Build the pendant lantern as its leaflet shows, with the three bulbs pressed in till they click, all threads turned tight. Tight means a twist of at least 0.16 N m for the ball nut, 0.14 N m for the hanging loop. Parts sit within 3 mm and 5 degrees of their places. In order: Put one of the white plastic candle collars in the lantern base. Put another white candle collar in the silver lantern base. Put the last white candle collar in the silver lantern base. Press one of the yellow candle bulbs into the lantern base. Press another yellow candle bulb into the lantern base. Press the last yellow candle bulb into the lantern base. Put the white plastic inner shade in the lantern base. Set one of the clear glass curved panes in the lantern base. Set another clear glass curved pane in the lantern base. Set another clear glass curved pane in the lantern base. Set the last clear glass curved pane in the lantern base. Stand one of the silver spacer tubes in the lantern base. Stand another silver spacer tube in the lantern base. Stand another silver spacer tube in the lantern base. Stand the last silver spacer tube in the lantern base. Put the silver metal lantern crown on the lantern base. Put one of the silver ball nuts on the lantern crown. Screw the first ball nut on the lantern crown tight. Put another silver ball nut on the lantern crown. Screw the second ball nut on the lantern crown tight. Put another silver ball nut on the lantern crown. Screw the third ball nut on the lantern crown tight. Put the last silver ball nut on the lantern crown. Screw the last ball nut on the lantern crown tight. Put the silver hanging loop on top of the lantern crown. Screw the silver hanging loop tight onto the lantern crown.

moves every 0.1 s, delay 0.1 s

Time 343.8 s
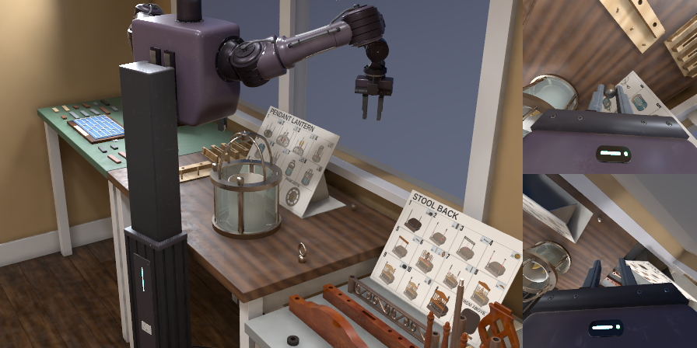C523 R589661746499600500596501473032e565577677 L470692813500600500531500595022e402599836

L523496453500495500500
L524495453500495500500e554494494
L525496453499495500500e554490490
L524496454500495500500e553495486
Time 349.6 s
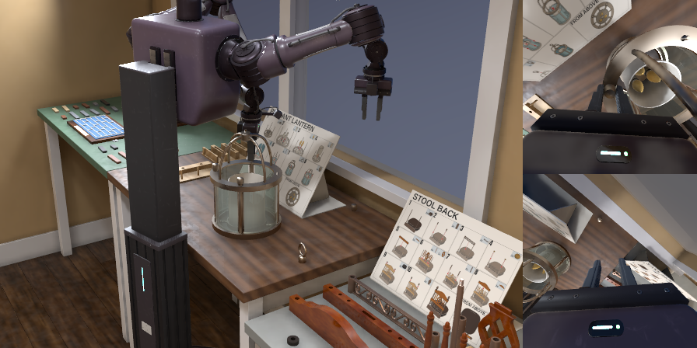C523 R588662746500600500596500473032e565577677 L494702767500600500467500405022e467574805

L498501500500559500500e502498496
L498501500500559500500e502500497
L498501500500559500500e501503501
L498501500500559500500e500504502
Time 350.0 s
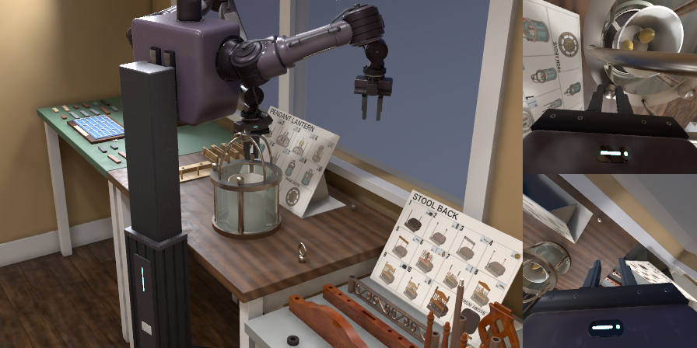C523 R588661746500600500596500473032e565577677 L494702767500600500406500467022e467573804

L498501500500557500510e501502500
L498501499500546500508
L498501499500532500500
L498501499500508500500
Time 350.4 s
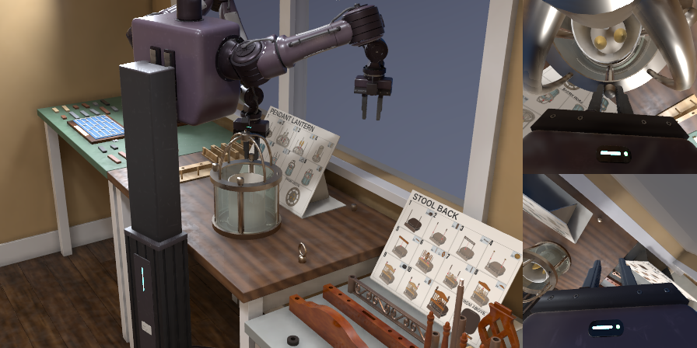C523 R588661746500600500596500473032e565577677 L494702767500600500409500540029e468572802

L499499500500484500500
L499499500500463500500
L498500500500449500500
L498500500500445500500
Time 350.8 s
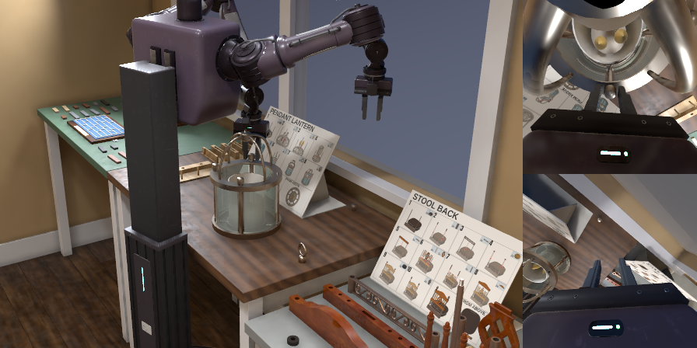C523 R588661746500600500596500473032e565577677 L494702767500600500402500518030e467574805

L498499501500444500500
L499499500500444500500
L499500499500443500500
L498500499501443500500e495516511
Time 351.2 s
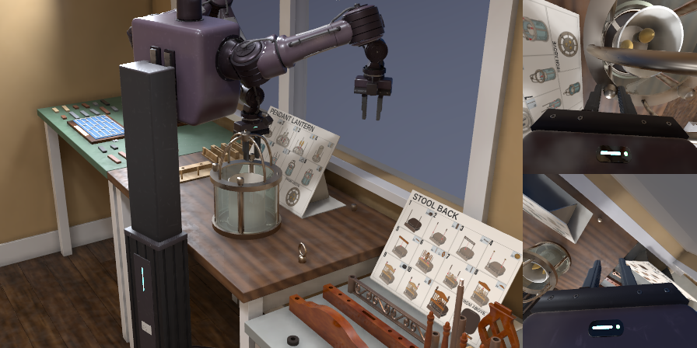C523 R588661746500600500596500473032e565577677 L494702767499600500430499429030e464584814

L498499500501444500500
L499499500500444499500
L499500500500444499500e494515509
L498500500500444500500
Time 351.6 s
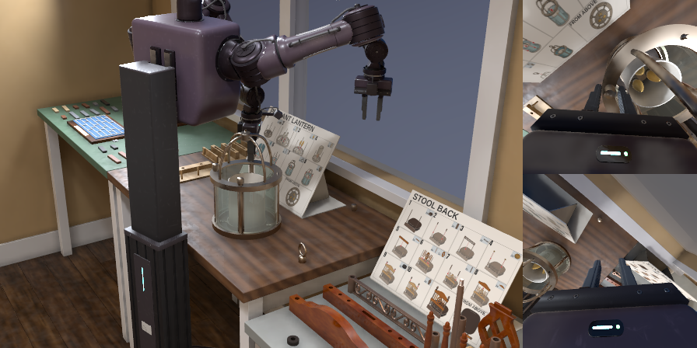C523 R588661746500600500596500473032e565577677 L494702767500600500498500400030e461590817

L498500500500444500500
L498499499500444500500
L499499499500444500500e497514503
L499500500500443500500
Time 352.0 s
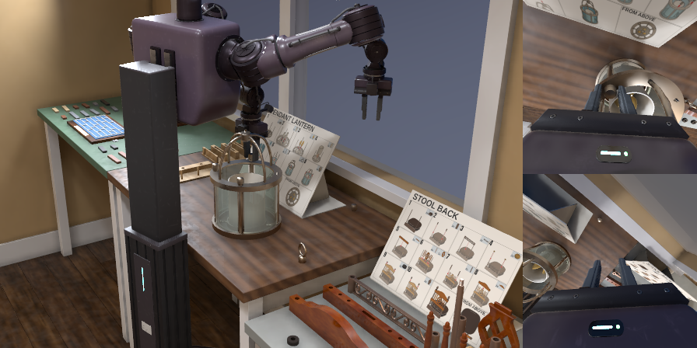C523 R588661746500600500596500473032e565577677 L494702767500600499575500434030e459597821

L498500500500443500500
L498499500500444500500
L498499500500444500500e497514501
L499500500500444500500e501501499
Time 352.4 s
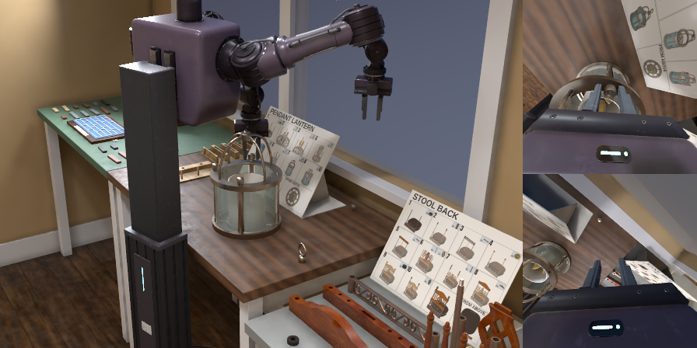C523 R588661746500600500596500473032e565577677 L494702767500600500597500526030e456605823

L499500499500444500500e501499500
L499499499500444500500e501501499
L498499500500443500500e501499499
L498499500500444500500
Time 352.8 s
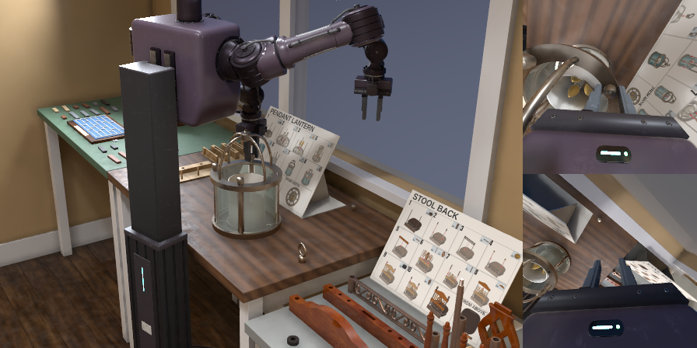C523 R588661746500600500596500473032e565577677 L494702767500600500543500590030e457605823

L498500500500446500482e497510502
L498500500500457500500
L498499500500473500500
L499499500500497500500
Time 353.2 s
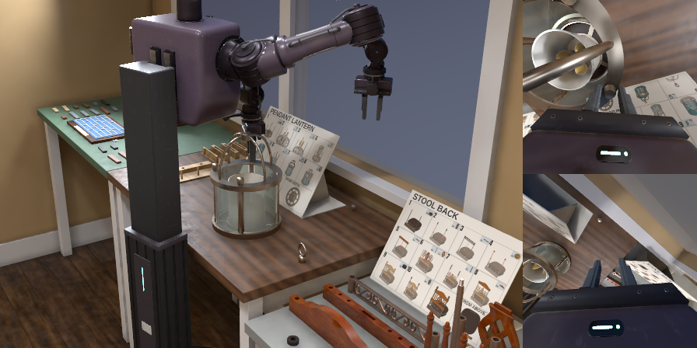C523 R588661746500600500596500473032e565577677 L494702767500600500477500597026e456608823

L499499500500521500500
L499499500500541500500e503488499
L499499500500553500500
L499499500500557500500
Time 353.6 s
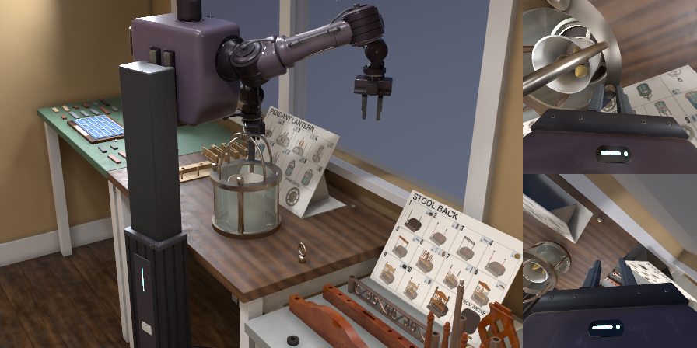C523 R588661746500600500596500473032e565577677 L494702767500600500513500599022e457605823

L499499499500558500500e504483498
Re501501504 L499499499500558500500
L499499499500558500500
L499499499499558500500e505484494
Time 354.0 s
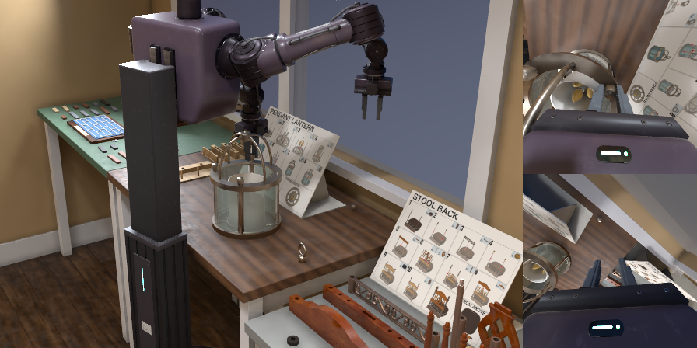C523 R588662746500600500596500473032e565577677 L494702767500600500585500552022e459598821

L499499499499558500500
L498499499500558500500
L498499499500558500500e506483492
L498499499500558500500
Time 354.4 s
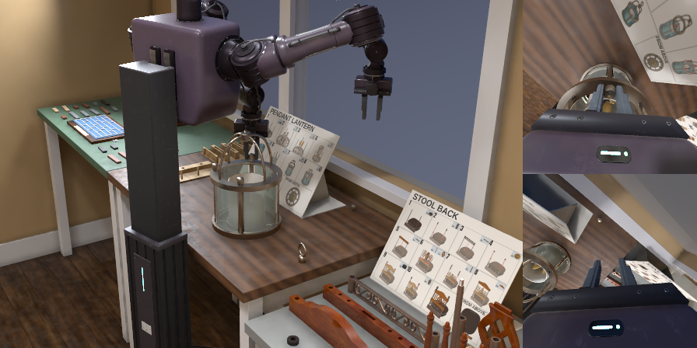C523 R588661746500600500596500473032e565577677 L494702767500600500594500466022e461591818

L498499499500558500500
L498499499500559500500e506482489
L498499499500559500500
L498499499500558500500e506482487
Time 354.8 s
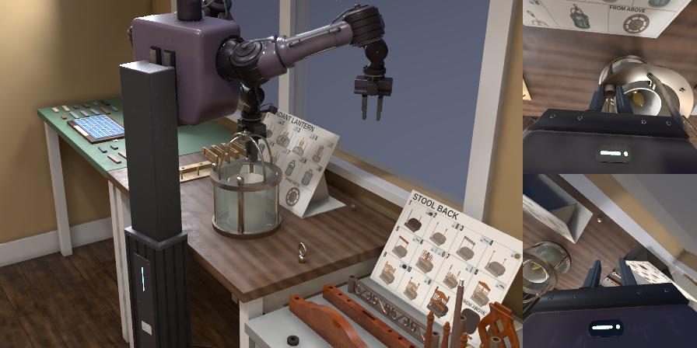C523 R588662746500600500596500473032e565577677 L494702767500600500542500409022e464585814

L498499500500557500500
L498499500500558500500
L498499500500558500500e506483484
L498499500500558500500
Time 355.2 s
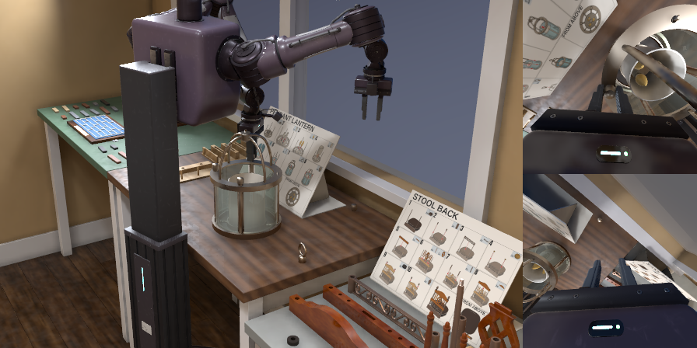C523 R588661746500600500596500473032e565577677 L494703767500600500456500410022e466577808

L498499500500558500500e503494492
L498499500500558500500e499502502
L498499500500558500510e500500499
L498499500500558500508e501500499
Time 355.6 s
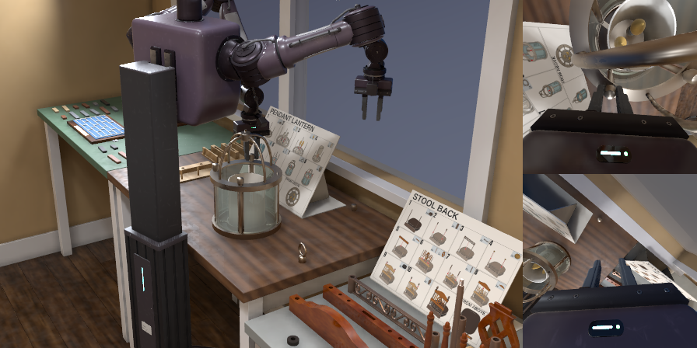C523 R588662746500600500596500473032e565577677 L494703767500600500401500489022e467573804

L498499500500554501500
L498499500500533501500
L499499500500511500500
hold
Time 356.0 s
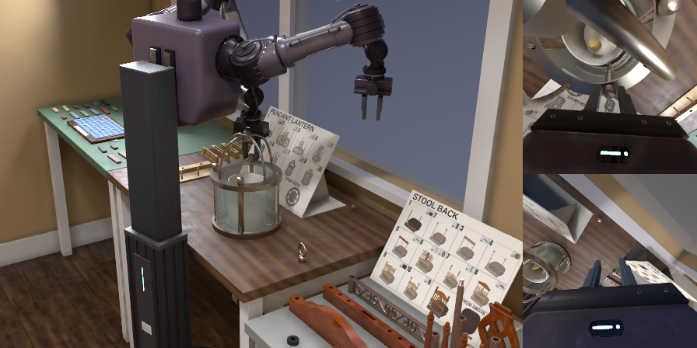C523 R588661746500600500596500473032e565577677 L494702767500600500413500549030e468572802

hold
hold
hold
hold
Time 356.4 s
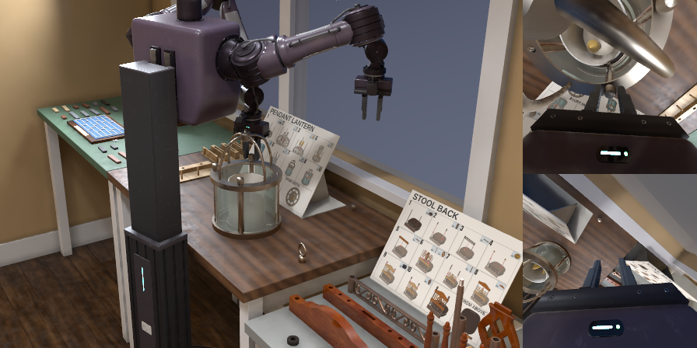C523 R588661746500600500596500473032e565577677 L494702767500600500414500550030e468572802

L499500500500475500500
L498500500500450500500
L498500500500443499500
L498499500501443500500
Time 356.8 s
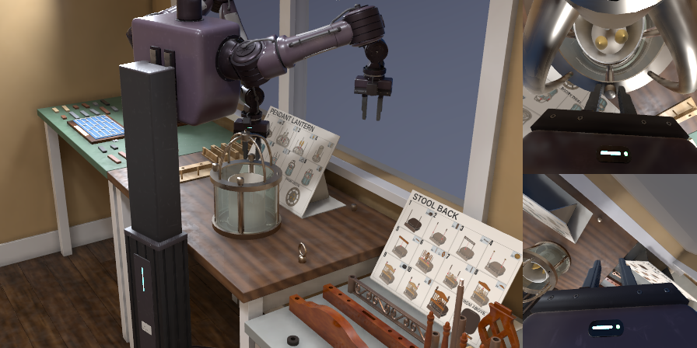C523 R588661746500600500596500473032e565577677 L494703767500600500400500504030e466577808

L498499500500442500500
L499500499500442500500
L498500499500442500500
L499499500501442500500e495516510
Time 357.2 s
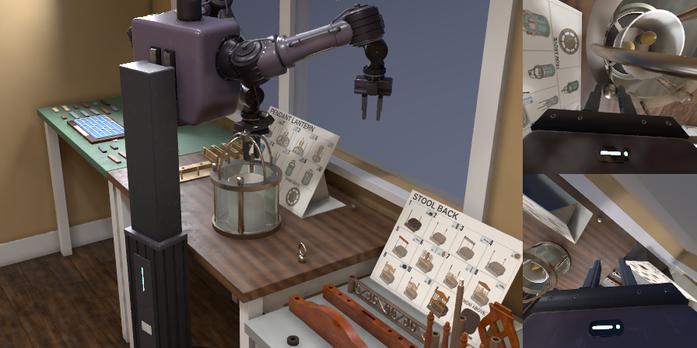C523 R588661746500600500596500473032e565577677 L494703767499600500434499424030e463585815

L499499500501442500500
L498500500500442500500
L498500500500442500500
L498500500500442500500e494515508
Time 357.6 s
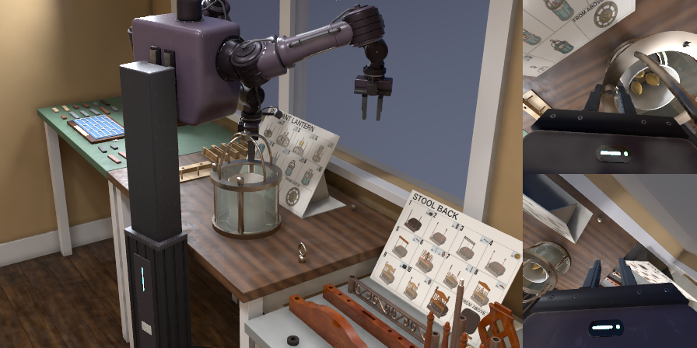C523 R588661746500600500596500473032e565577677 L494702767499600500507500400030e461591818

L499500500501442499500
L499500500501442500500
L498499499500442500500
L498499499500442500500e495515505
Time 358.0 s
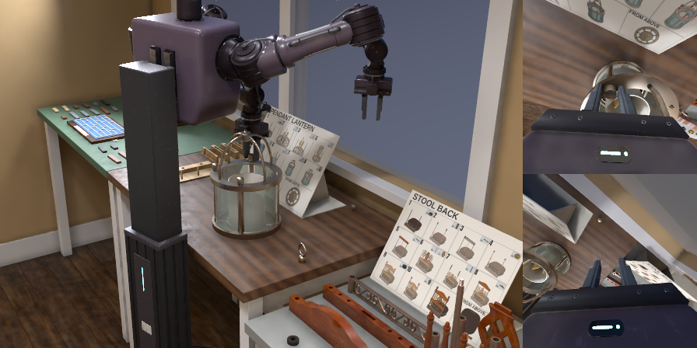C523 R588661746500600500596500473032e565577677 L494703767500600500582500443030e459599821

L498500499500442500500
L499500500500442500500
L499499500500442500500e499502501
L499499500500442500500e502498498
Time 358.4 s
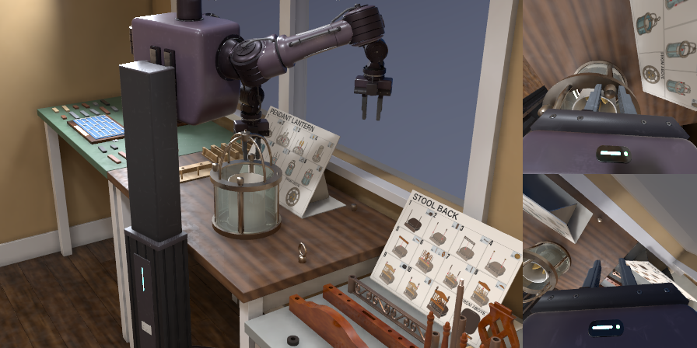C523 R588661746500600500596500473032e565577677 L494703767500600499596500529030e456606823

L499500500501443500500e502499499
L498500500500442500500e501498499
L498499500500442500500
L498499500500444500482
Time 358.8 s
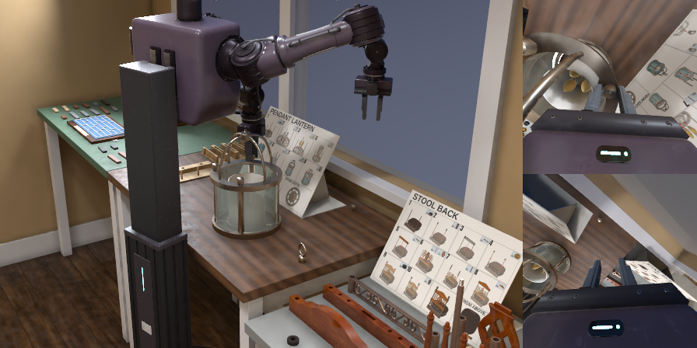C523 R588661746500600500596500473032e565577677 L494703767500600500527500596030e456606823

L498500500500454500500e497512501
L498500500500469500500
L499499500500493500500
L499499500500517500500
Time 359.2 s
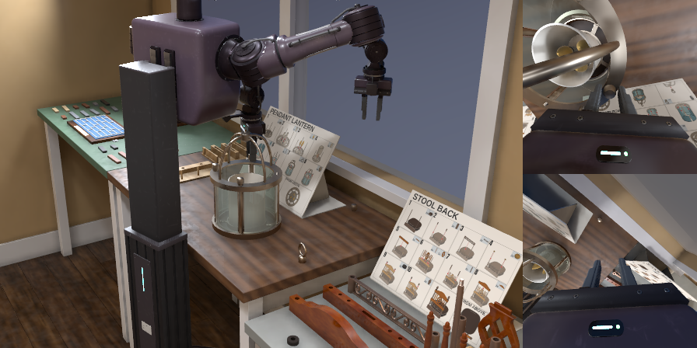C523 R588661746500600500596500473032e565577677 L494703767500600500470500595030e455609823

L498500499500538499500e502489500
L498500500500552499500
L498500500500557500500
L498500500500558500500e506486496
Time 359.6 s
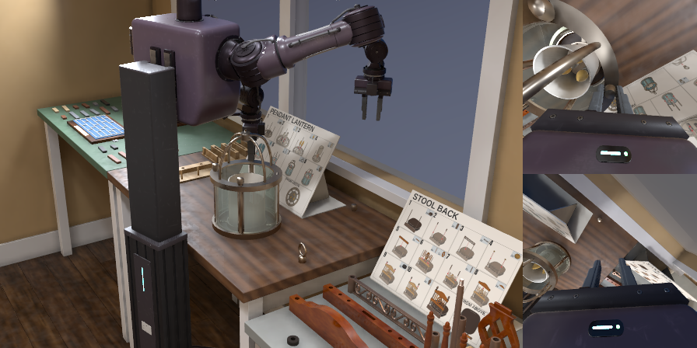C523 R588662746500600500596500473032e565577677 L494703767501600500520500598022e456605823

L498500500500558500500
L498500500500558500500e506483495
L498500500500558500500
L498500500500559500500
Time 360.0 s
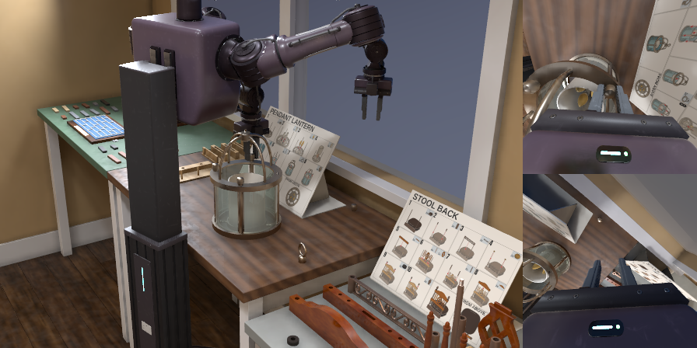C523 R588661746500600500596500473032e565577677 L494703767500600499589500546022e458599821

L498500500500558500500e506484493
L498500500500558500500
L498500500500558500500
L498500500500558499500e507482489
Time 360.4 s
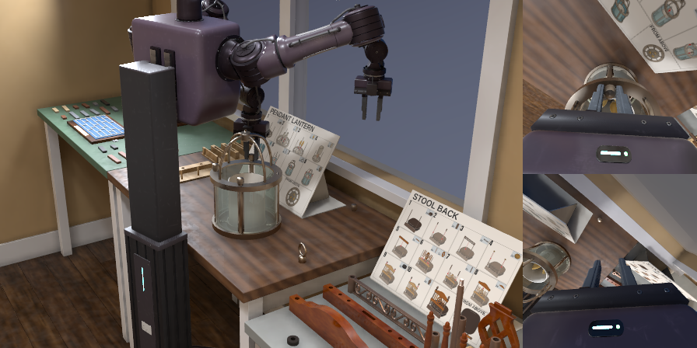C523 R588662746500600500596500473032e565577677 L494703767499600499586500449022e462590817

L498500500500558499500
L498500500500558500500
L498500500500558500500
L498500500500558500500e508483485
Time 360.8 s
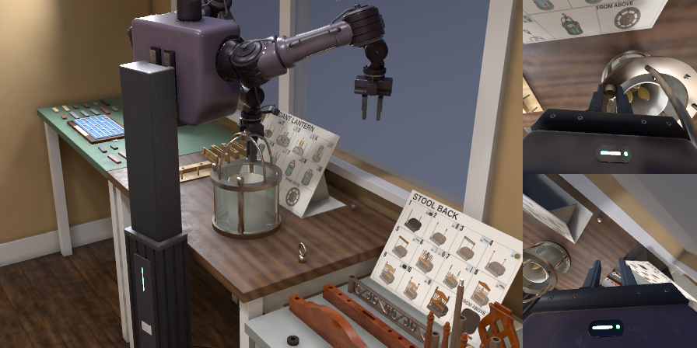C523 R588661746500600500596500473032e565577677 L494703767499600500525500403022e464584813

L498500500500558500500
L498500500500558500500
L498500500500558499500e506484482
L498500500500558500500e504491489
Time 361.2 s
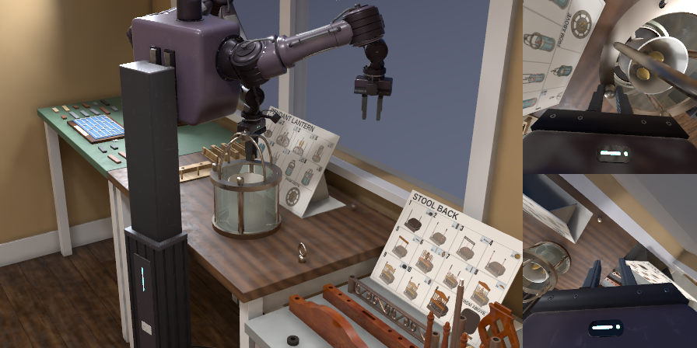C523 R588661746500600500596500473032e565577677 L494703767499600500440500420022e467576807

L498500500500558500500e501500498
L498500500500558500500e501501500
L498500500500558500500e500503502
L498500500500556500510
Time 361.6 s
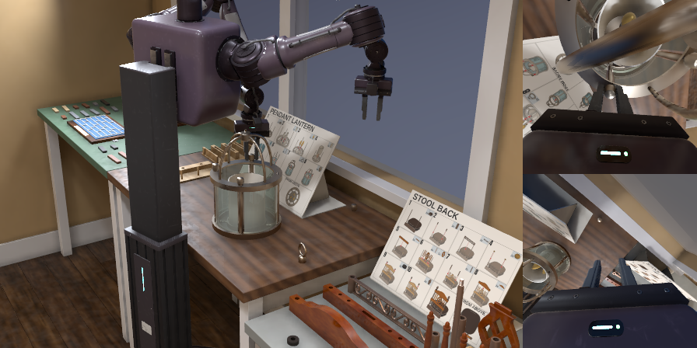C523 R588661746500600500596500473032e565577677 L494703767500600500400500508022e467574804

L498500500500544500508
L498500500500528500500
L499499499500503500500
L499499500500478500500
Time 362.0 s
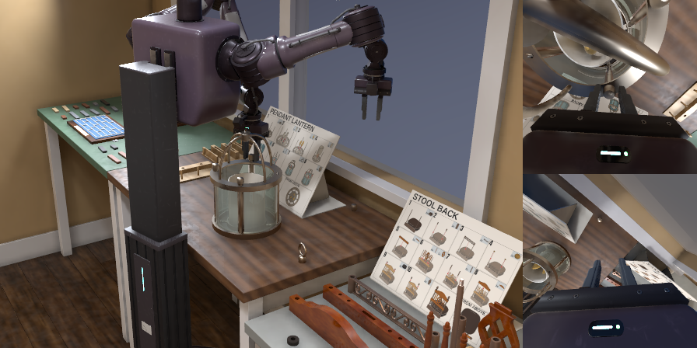C523 R588661746500600500596500473032e565577677 L494703767500600500419500559030e468572801

L499500500500459499500
L499500500500447499500
L499499500500443500500
L499499500500442500500
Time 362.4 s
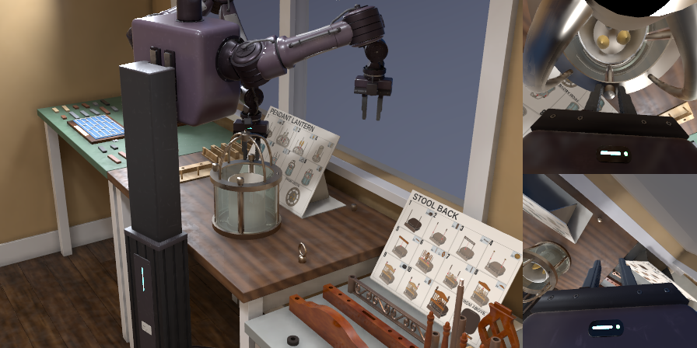C523 R588661746500600500596500473032e565577677 L494703767500600500400500497030e466578809

L499500499500442500500
L498500499500442500500
L498499500500442500500e495515510
L498500500500442500500
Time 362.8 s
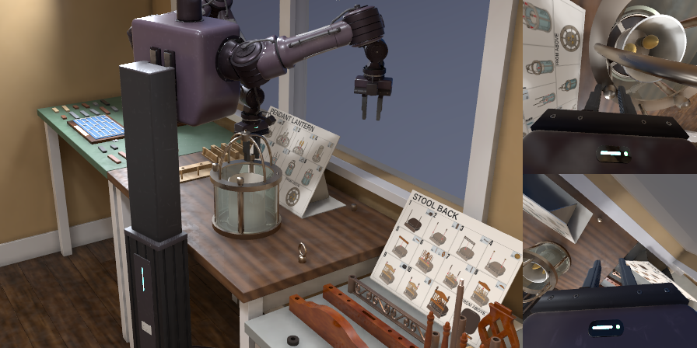C523 R588661746500600500596500473032e565577677 L494703767500600500432500427030e464585814

L499500500501442500500
L499500500501442500500
L498499500500442500500
L498499500500442500500
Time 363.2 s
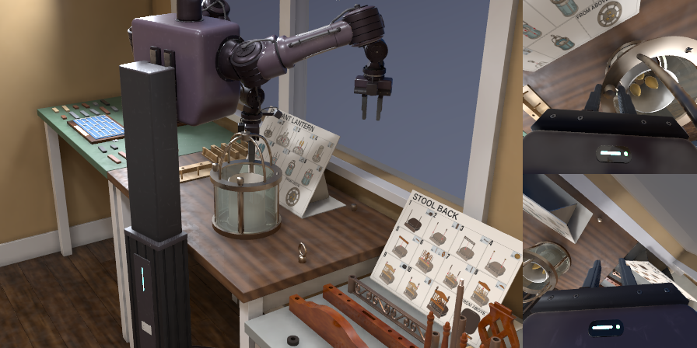C523 R588661746500600500596500473032e565577677 L494703767499600500525500403030e460594819

L498500500500442500500e496515504
L499500499500442500500
L499499499500443500500
L498499500501442500500
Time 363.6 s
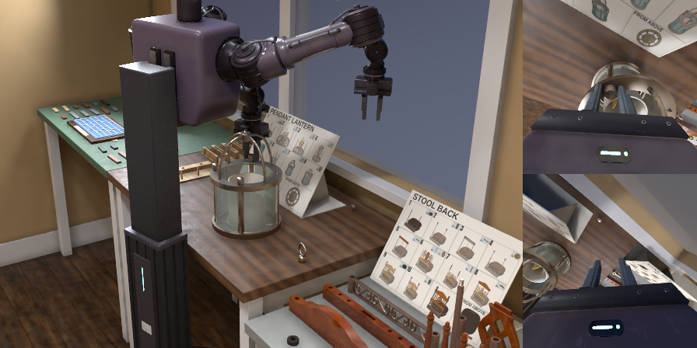C523 R588661746500600500596500473032e565577677 L494703767500600499586500449030e458599821

L498500500501442500500e496513504
L498500500500442500500
L499500500500442500500e499502501
L499500500500442500500e501500499
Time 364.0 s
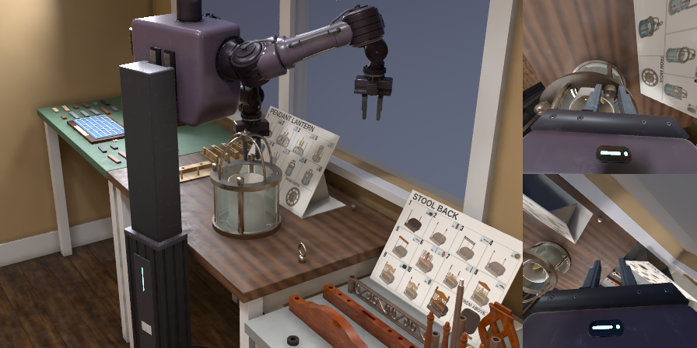C523 R588661746500600500596500473032e565577677 L494703767500600499589500546030e456606823

L499499499500442500500e502499498
L498499500500442500482e500499500
L498499500500442500500
L498500500500446500500
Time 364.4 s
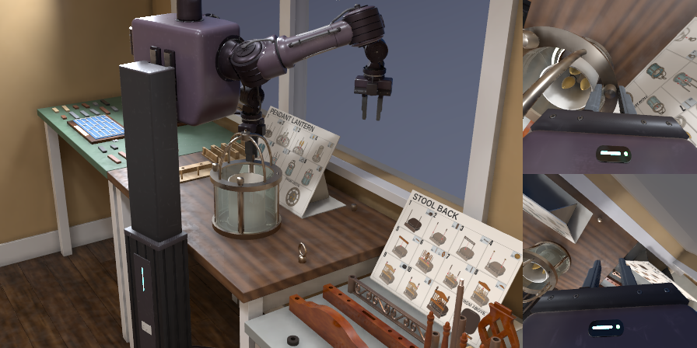C523 R588661746500600500596500473032e565577677 L494703767500600500531500595030e456605823

L498500500500467500500
L498500500500489500500
hold
hold
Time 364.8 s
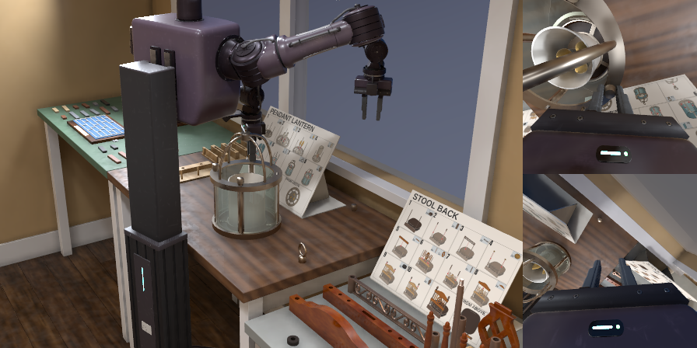C523 R588661746500600500596500473032e565577677 L494703767500600500479500598022e455609823

hold
hold
L498500500500525500500e503491499
L498500500500550500500
L498500500500557500500
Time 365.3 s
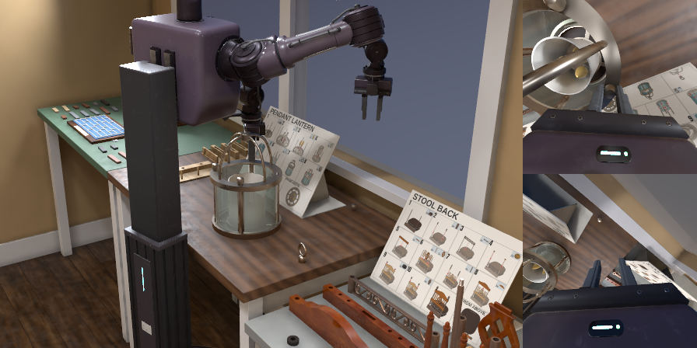C523 R588662746500600500596500473032e565577677 L494703767500600500506500600022e456608823

L498500500500558500500e506485497
L498500500500558500500
L498500500500558500500
L498500500500558500500e507484493
